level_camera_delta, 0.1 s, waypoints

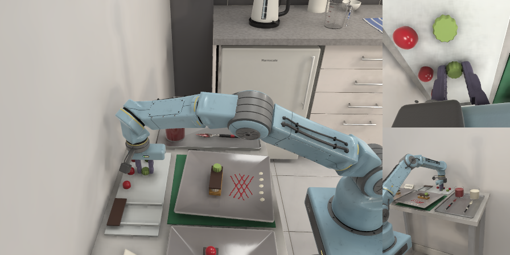R -167 709 781, 1 100 1, 100 -1 -5, 25. Camera 728, -1 58 82, 100 2 0

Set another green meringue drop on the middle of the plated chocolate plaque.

R500499500500500501499
